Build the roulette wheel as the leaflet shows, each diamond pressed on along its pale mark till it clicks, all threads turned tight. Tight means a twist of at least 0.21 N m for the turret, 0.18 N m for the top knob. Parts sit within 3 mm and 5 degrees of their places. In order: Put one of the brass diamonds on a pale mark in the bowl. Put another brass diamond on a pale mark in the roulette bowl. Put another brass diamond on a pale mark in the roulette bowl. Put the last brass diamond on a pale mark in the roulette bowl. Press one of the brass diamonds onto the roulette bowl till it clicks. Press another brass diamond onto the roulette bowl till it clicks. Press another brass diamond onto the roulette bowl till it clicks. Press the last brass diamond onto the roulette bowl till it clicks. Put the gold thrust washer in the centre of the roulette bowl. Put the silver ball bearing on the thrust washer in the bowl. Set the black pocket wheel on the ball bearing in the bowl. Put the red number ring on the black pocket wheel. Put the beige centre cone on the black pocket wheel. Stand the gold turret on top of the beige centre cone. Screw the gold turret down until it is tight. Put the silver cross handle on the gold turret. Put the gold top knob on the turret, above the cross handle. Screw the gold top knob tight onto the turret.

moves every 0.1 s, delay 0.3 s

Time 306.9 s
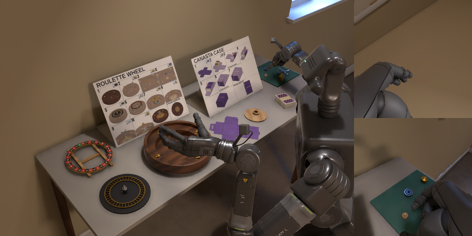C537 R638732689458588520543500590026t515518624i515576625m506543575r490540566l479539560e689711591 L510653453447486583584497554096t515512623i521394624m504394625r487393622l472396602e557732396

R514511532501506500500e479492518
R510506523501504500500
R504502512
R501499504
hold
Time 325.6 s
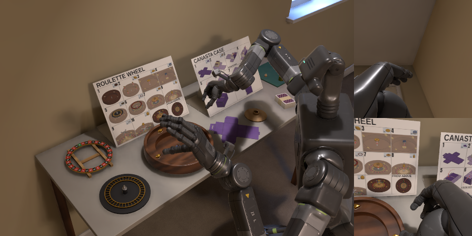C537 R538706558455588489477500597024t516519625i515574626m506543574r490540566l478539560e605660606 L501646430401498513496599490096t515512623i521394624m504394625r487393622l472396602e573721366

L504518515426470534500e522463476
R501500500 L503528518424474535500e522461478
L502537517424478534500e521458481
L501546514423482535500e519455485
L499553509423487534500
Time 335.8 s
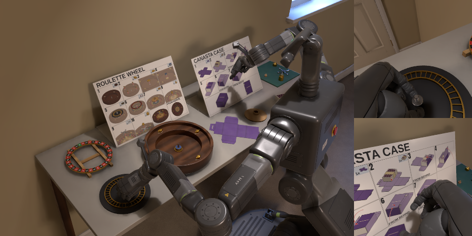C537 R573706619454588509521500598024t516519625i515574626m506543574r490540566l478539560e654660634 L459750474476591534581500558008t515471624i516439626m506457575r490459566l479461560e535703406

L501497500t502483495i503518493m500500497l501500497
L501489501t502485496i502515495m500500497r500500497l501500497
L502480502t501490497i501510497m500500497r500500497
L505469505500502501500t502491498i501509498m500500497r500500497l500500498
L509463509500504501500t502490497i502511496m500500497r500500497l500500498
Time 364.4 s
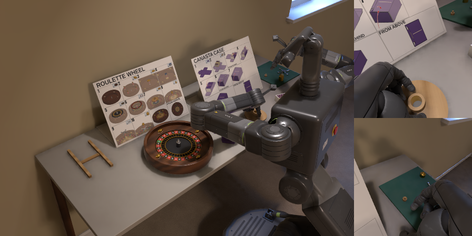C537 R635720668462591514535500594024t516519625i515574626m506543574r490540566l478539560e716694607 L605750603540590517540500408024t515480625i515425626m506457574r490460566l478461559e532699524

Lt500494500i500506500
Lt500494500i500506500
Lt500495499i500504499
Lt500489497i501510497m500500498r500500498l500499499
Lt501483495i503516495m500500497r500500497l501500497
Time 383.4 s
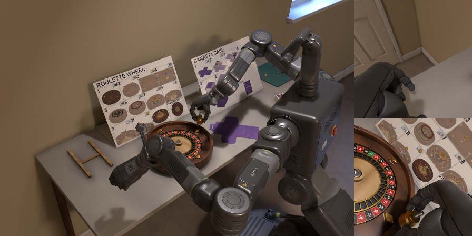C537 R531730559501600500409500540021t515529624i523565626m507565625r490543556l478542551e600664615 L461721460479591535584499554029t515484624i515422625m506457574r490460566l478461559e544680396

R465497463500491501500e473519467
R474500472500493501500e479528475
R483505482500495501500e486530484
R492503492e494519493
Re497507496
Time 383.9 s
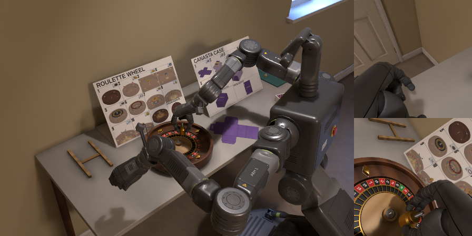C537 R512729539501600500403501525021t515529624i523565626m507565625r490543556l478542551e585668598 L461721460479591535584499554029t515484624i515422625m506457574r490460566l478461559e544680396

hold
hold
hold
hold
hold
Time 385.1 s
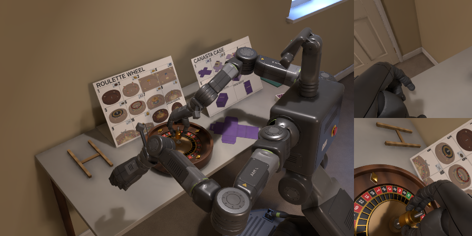C537 R509730535500600500402500522021t515529624i523565626m507565625r490543556l478542551e582675594 L461721460479591535584499554029t515484624i515422625m506457574r490460566l478461559e544680396

R502506500e500514501
R501506499e499511499
R501505499
R501504500
hold
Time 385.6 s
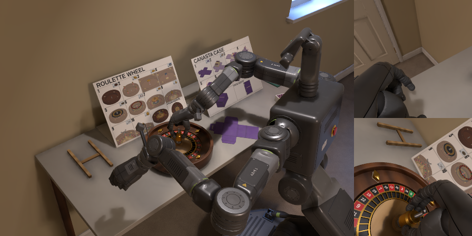C537 R510733535498600498402499521021t515529624i523565626m507565625r490543556l478542551e582681596 L461721460479591535584499554029t515484624i515422625m506457574r490460566l478461559e544680396

hold
hold
R502499500
R502500500
hold
hold
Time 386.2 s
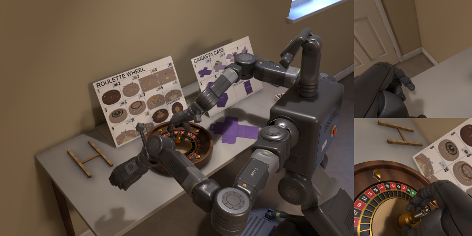C537 R510735535498600498402499521021t515529624i523565626m507565625r490543556l478542551e582683596 L461721460479591535584499554029t515484624i515422625m506457574r490460566l478461559e544680396

R501500500t500508498i500495498m499496498
Rt500503500i500498500m500498500
R502499500t500499500i500501500m500501500
Rt500499500i500502500m501502500
Rt500498500i500502500m500502500
Rt500498500i500502500m500502500
Rt500494500i499505500m500505500r500499501l500499501
Rt500494500i500505500m500505500r500499502l500498504
Rr500498506l500499503
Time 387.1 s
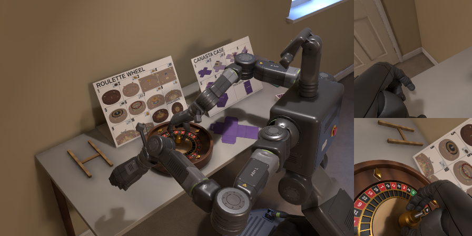C537 R510736535498600498402499521025t515527624i524568626m507568625r490543556l478542551e582683596 L461721460479591535584499554029t515484624i515422625m506457574r490460566l478461559e544680396

Rr500499504l501498503
Rr500497504l501499504
R501498501r500498503
R501496501r500499503l500501503
R501488502l500500502
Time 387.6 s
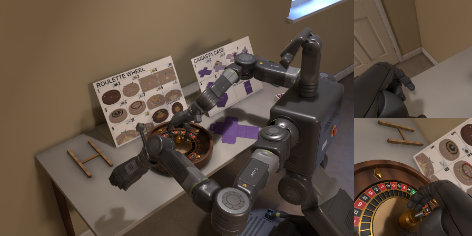C537 R510736535498600498402499521037t515521624i524573626m507573625r490541561l478540555e582683596 L461721460479591535584499554029t515484624i515422625m506457574r490460566l478461559e544680396

R502479504r500501502
R504472511
R505471517
R505474518
R505480514
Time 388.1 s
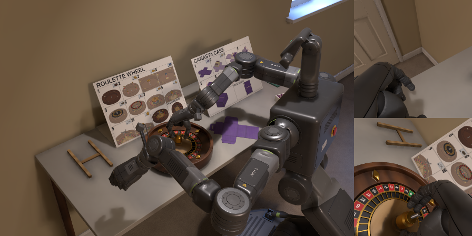C537 R510732536498600498402499521037t515521624i524573626m507573625r490540565l478539559e583681596 L461721460479591535584499554029t515484624i515422625m506457574r490460566l478461559e544680396

R503488508
hold
hold
hold
Rt504502500i500504500m500501500
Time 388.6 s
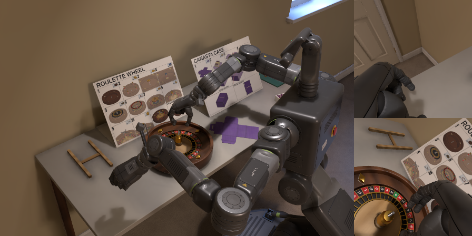C537 R511721543498600498402499521037t515521624i524573626m507573625r490540566l478539560e586675602 L461721460479591535584499554029t515484624i515422625m506457574r490460566l478461559e544680396

Rt528514498i501523499m500513503r500499505l501500501
Rt547536486i502545491m500540501r498509535l500500514
Rt546554469i502553480m499557492r494551554l492523540
Rt519561457i501543475m498557478r493595530l482564536
Rt492550463i501523482m498533482r495587498l478579507
Rt485529478i500510491l487553488
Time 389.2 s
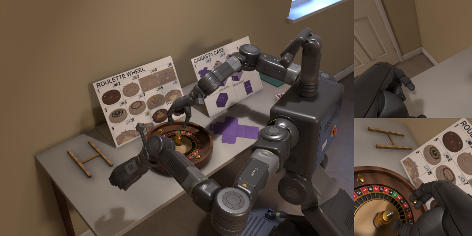C537 R511721543498600498402499521045t545535622i525599624m507591629r490539578l479538564e586675602 L461721460479591535584499554029t515484624i515422625m506457574r490460566l478461559e544680396

Rt490511492i500504495m499508492r500513490l498523485
Rt494503500m500507493r500508492l502508493
Rt497501501i500502497r500507493 Lt500501500i500499500m500500501
Ri501502497m500502498l501502498 Lt500506501i501492502m499499512
Rt501500500 Lt500516501i504484502m498486534
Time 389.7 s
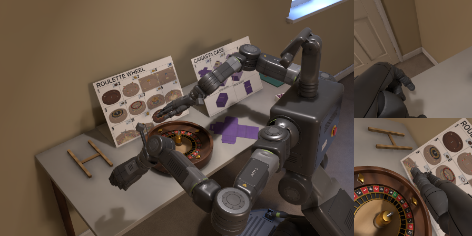C537 R511721543498600498402499521027t558603574i526643598m504648607r483638604l458618590e586675602 L461721460479591535584499554029t515484624i515422625m506457574r490460566l478461559e544680396

Lt500523499i506477499m499456546
Rt499500500 Lt500521497i507482497m501443535
Rt497501500 Lm502454514
Rt496501500i500503497 Lm501477501
Rt499501500 Li501497499
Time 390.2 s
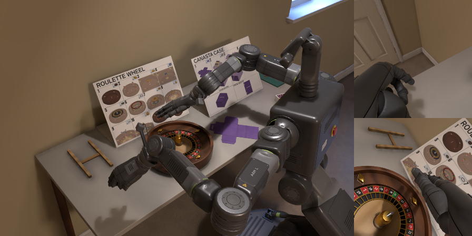C537 R511721543498600498402499521029t557603574i527641600m504653602r483645597l460623585e586675602 L461721460479591535584499554062t515500625i519405627m504441611r490460566l478461559e544680396

Rt501500500i500503496
Ri500502497
Ri500500499
Rt501499500i500499501
hold
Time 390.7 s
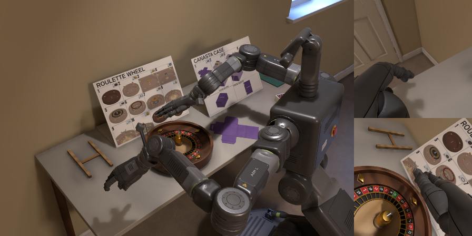C537 R511721543498600498402499521029t555604574i527644597m504653602r483645597l460623585e586675602 L461721460479591535584499554096t515512623i524396625m506394625r490460566l478461559e544680396

R502499500t501500500
R507502502500496500500
R514506504500492498500t499500500
R523510508501487497500
R529513510501484496500
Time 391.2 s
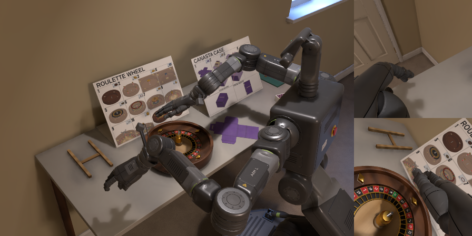C537 R511721543498600498402499521030t556603574i527643597m504653602r483645597l460623585e586675602 L461721460479591535584499554096t515512623i524396625m506394625r490460566l478461559e544680396

R534516511501481495500
R535517511501480495500
R536517511502480495500
R536517511502479495500
R536516511501479495500
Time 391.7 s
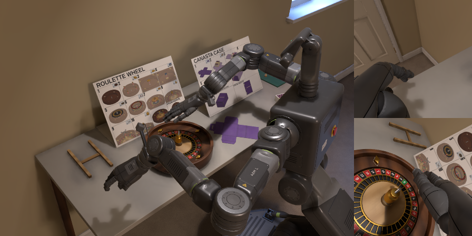C537 R522727546504600500400504500030t555604574i527643597m504653602r483645597l460623585e593678611 L461721460479591535584499554096t515512623i524396625m506394625r490460566l478461559e544680396

R535517511501480494500
R534517511501481495500
R531516510501483496500
R523516507501488497500
R513515504501493498500
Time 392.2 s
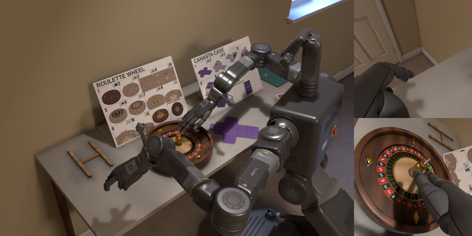C537 R539736552511599505407512466030t555604574i527643597m504653602r483645597l460623585e605682621 L461721460479591535584499554096t515512623i524396625m506394625r490460566l478461559e544680396

R505510501
R501504501500499499500
hold
hold
R501498500
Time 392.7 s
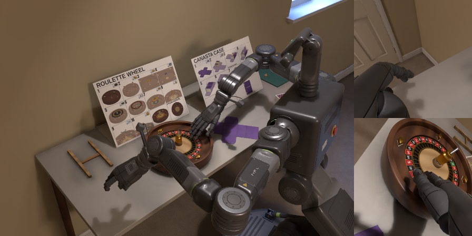C537 R548743555514599509415517450030t555604574i527643597m504653602r483645597l460623585e611686625 L461721460479591535584499554096t515512623i524396625m506394625r490460566l478461559e544680396

hold
hold
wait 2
R501498500
L502498502t500490502i500503501m500504500
L508498511498501500500t500485502i500509501m500510501
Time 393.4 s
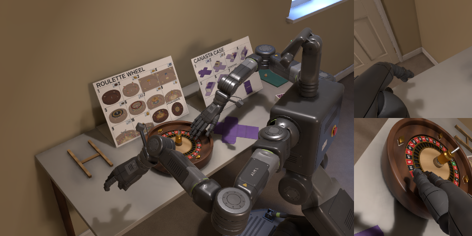C537 R548743555515598509415518450030t555604574i527643597m504653602r483645597l460623585e611686625 L461721460479591535584499554096t515512623i524396625m506394625r490460566l478461559e544680396

L515498522496502499500t500484501i500511500m500513500
L523498536495504498500t500488500i500510499m500512500
L528497545494505497500t500489500i500509500m500512500
L531496550493505497500t500492500i500512500m500512500
L533497552492505497500t500492500i500512500m500512500
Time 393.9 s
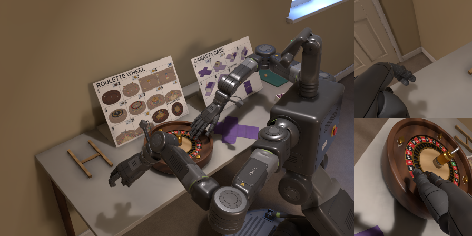C537 R548743555515598509415518450030t555604574i527643597m504653602r483645597l460623585e610686625 L464721465480593532585500552075t515496624i524407626m506406625r490460566l478461559e542680397

L534497553492505496500t500496500i500509500m500505500
L534497553492505496500t500497500m500504500e460505548
L533497552493505496500t501500500i500501500
R501499500 L534497553493505497500t501493499i500503499m500505499r500500499l501499499
L535497553493505496500t500499500i500501500m500501500r500500501l501500500e469497562
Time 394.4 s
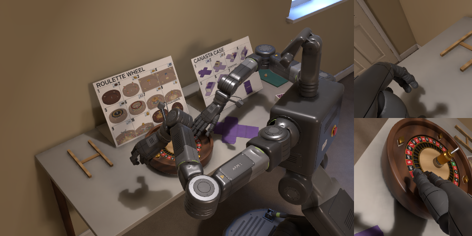C537 R548743555515598509415518450030t555604574i527643597m504653602r483645597l460623585e610686625 L480720489488597522589501545048t515485624i524423626m506421625r490460566l478461559e526684411

L534497553492505496500r500500501e474486564
L533497552492505496500i500499500l500500501e480474563
L534497552493506497500e487468565
L532497549493505497500e494463562
L528498543494504497500e500465555
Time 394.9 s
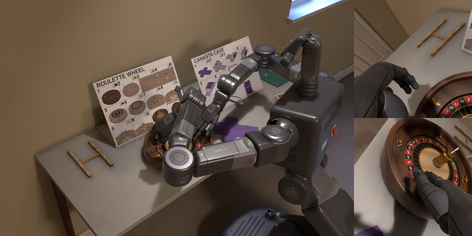C537 R548743555515598509415518450030t555604574i527643597m504653602r483645597l460623585e610686625 L496719515495599510593501537043t515483624i524424626m506424625r490460566l479461559e509683439

L520503530496503498500e504471540
L512507517498502498500e504482523
L506506507
hold
hold
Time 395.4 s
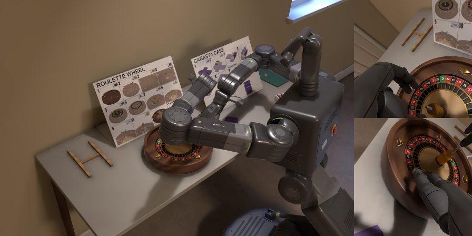C537 R548743555515598509415518450030t555604574i527643597m504653602r483645597l460623585e610686625 L508720534499600500595501531044t515483624i524424625m506424625r490460566l479461560e506667467

hold
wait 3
L502498499
hold
hold
hold
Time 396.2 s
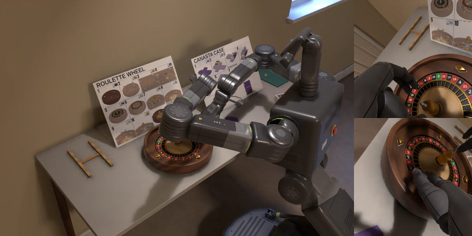C537 R548743555515598509415518450030t555604574i527643597m504653602r483645597l460623585e610686625 L509721535501600500595499530044t515483624i524424625m506424625r490460566l479461560e507665469

L501499500500492500500e503490508
L501499500500481500500e507479518
Re500499500 L502499501499463500500e513467530
L502498501499449500500e519460538
L501498500499440500500e523461540
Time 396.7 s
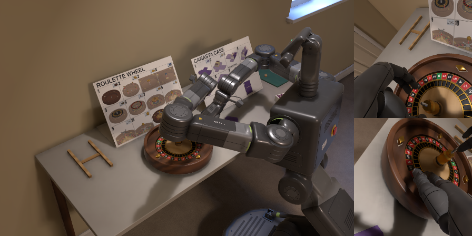C537 R548743555515598509415518450030t555604574i527643597m504653602r483645597l460623585e610686625 L509721535501600500594499533044t515483624i524424625m506424625r490460566l479461560e507664470

L500497500500439501500e516480531
R501500499 L501499499500439501500
L501499499500438500500e499511513
L501499499500439499500
L501499499500439500500
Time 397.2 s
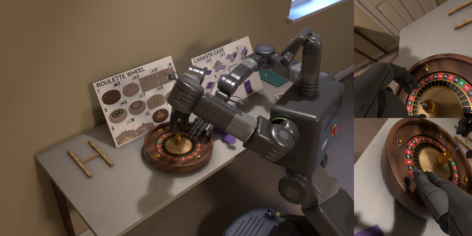C537 R548743555515598509415518450030t555604574i527643597m504653602r483645597l460623585e610685625 L509721536500600500541500591044t515483624i524424625m506424625r490460566l479461560e515649486

L501499499500438500500
L501499499500439500500
L501499499500439500500
L501499499500439500500
L501499499500438500500
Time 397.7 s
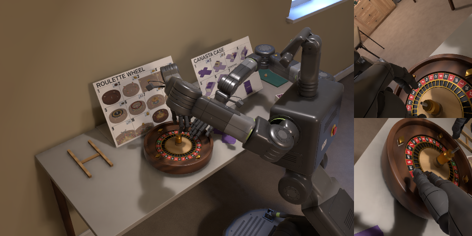C537 R548743555515598509415518450030t555604574i527643597m504653602r483645597l460623585e610686625 L509721536500600500442500582044t515483624i524424625m506424625r490460566l479461560e513654487

L501499499501439500500
L501499499501439500500e498503444
L501499499501439500500e502504441
L502498499500440500500e506504443
L502499499500441500500e509504447
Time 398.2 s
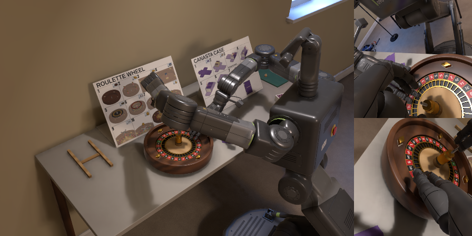C537 R548743555515598509415518450030t555604574i527643597m504653602r483645597l460623585e610686625 L509721536500600500400500492044t515483624i524424625m506424625r490460566l479461560e510655468

L502498500501448500500e509505458
L502498501501458500500
L502498501501474500500
hold
hold
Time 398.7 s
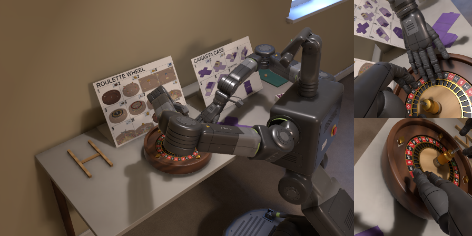C537 R548743555515598509415518450030t555604574i527643597m504653602r483645597l460623585e610685625 L509721535500600500451500413044t515483624i524424625m506424625r490460566l479461560e513657443

hold
hold
L502508500499500501500t500498500m500501500
L502517500t500492499i500503500m500504499r500500498l500500499
L502524499t500497500i500501500m500501500r500500499l500500499
L501523500t500492499i500504500m500504499r500500498l500500499
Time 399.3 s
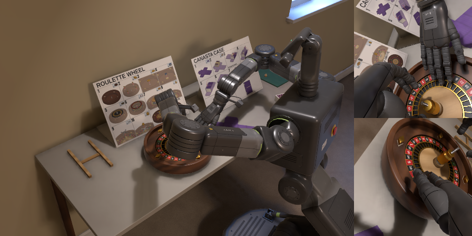C537 R548743555515598509415518450030t555604574i527643597m504653602r483645597l460623585e610686625 L509721535501600501472501404044t515483624i524424625m506424625r490460566l479461560e514655439

L501519500t500502500i500500501m501500500r500500501l500500501
L502515500i500499500
L502513500i500499500m500498501e497509500
L502511500e496512502
L501507500
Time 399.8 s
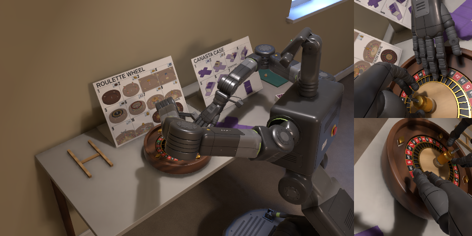C537 R548743555515598509415518450030t555604574i527643597m504653602r483645597l460623585e610686625 L509731535500600500472500404034t515476624i524427626m506428625r490460565l478461559e513658440

hold
hold
hold
hold
R501503501
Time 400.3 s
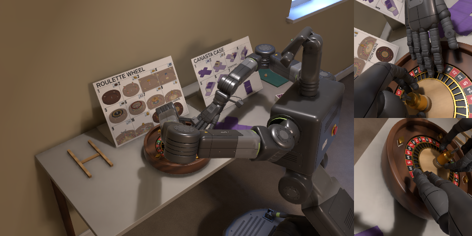C537 R548743555515598509415518450030t555604574i527643597m504653602r483645597l460623585e610685625 L509736535500600500472500404039t515480624i524426625m506426626r490460566l478461560e512662441

R501508501
R502510501
R502508501
R501504500
R501502500
hold
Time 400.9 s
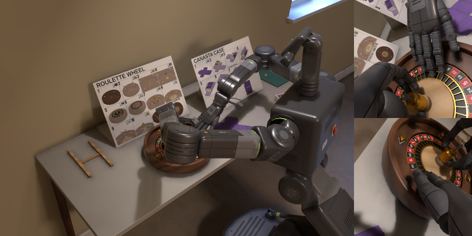C537 R548746555515598509415518450030t555604574i527643597m504653602r483645597l460623585e610687625 L509736535500600500472500404039t515480624i524426625m506426626r490460566l478461560e512662441

hold
Lt500496501i500505500m500505500
Rm500499501
Lt500495500i500505500m500506500
Rm500498502 L501499500499501500500t500494500i500505500m500506500
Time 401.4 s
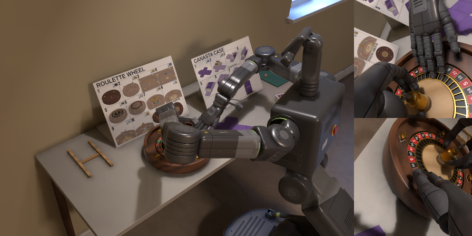C537 R548747555514599509415517450030t555604574i527643597m505654601r483645597l460623585e611688625 L509736535500600500472500404039t515480624i524426625m506426626r490460566l478461560e512662441

L501499500499502500500t500494500i500505500m500506500
L501499500500504500500t500495500i500501500m500506500
L501499500500509500500t500499499i500502499m500501499
Rm499498503 L501499499500516500500t500495498i500504499m500502498r500500499l501500499
Rm499497503 L501499500500532500500t500491498i499506499m500504498r500500497l501500497
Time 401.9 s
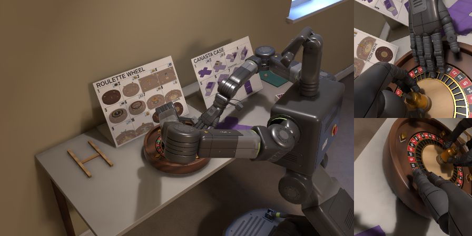C537 R548747555514599509415517450030t555604574i527643597m505654601r483645597l460623585e611688625 L509736535500600499471499404024t515472625i524433626m506434626r490460566l478461560e512662441

Rm499497503 L501499500500547500500t501489497i499508498m500506498
L501499500500557500500r500500497l501500497
Rm499497504 L502499500500561500500r500500497l501500497
L502499500500562499500t500491498r500500497
L502499499499561499500r500500497l500500498e498502557
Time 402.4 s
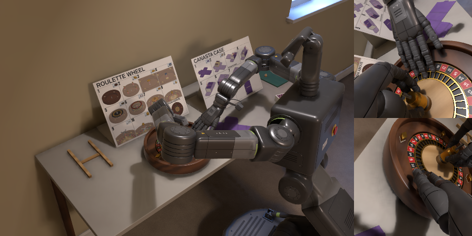C537 R548747555514599509415517450030t555604574i527643597m504654601r483645597l460623585e611688625 L509736535500600499436499423021t516470624i524433626m506435625r490460564l479461557e509667447

L501499499499562500500r500500497l500500498
L501498498499562501500
L501498498499561500500t501489497r500499498l500499498
R501500499501500499500 L501499498499561500500e509491537
L501499499499561500500e511482531
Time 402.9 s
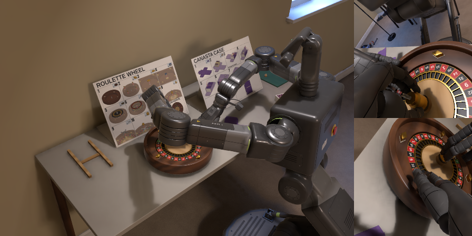C537 R548747555514599508415516449030t555604574i527643597m504654601r483645597l460623585e611688625 L509736535500600500401500515020t515471624i524435625m506436625r491460559l479461554e506671472

L501498499500562500500t502489497i499505499r499499499l500499499e512474524
L501498499499562499500e511475516
R501500500 L500498499499561499500
L500499499499560500500r500499499l500499500
L500499499500561500500e501485489
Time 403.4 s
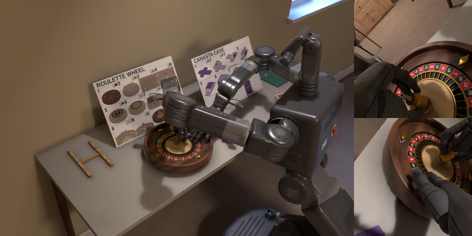C537 R548747555514599509415516449030t555604574i527643597m504654601r483645597l460623585e611688625 L510736535499600500461500592020t515471624i524435625m506436625r490459557l479460552e510665488

Rm500496504 L500499499500562500500
L500499499500561499500
Rm500495505 L500499499500561499500
L500498499500561500500
L500498499500561500500
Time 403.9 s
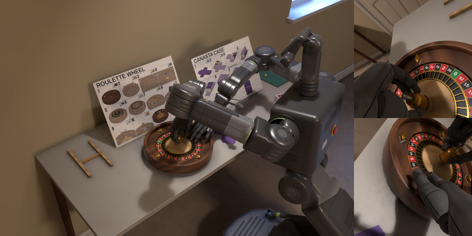C537 R548747555514599509415516449030t555604574i527643597m504654601r483645597l460623585e611688625 L509736535500600500559501581020t515471624i524435625m506437625r490458556l478458551e512657487

L500499500500561500500
L501499500500562499500e497512435
L501499500500561500500e499521432
Rm499496505 L500499499501557500500
Rm499498502 L500499499501553500500
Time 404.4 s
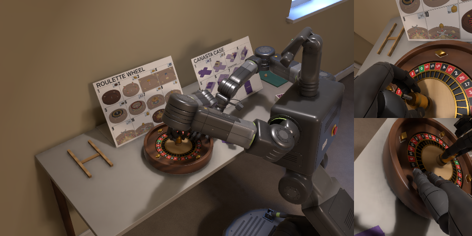C537 R548747555514599509415516449030t555604574i527643597m505653602r483645597l460623585e611688625 L509736535500600499600500491020t516471624i524435625m506437625r490458556l478458551e510654466

Rm499499501 L500499500501548499500
L500499501500543499500e504514476
Rm500500501e500501501 L500499501500533499500t498489497i499506498m500504499r500499500
Rm500500501 L500499500501518499500
Rm500500499
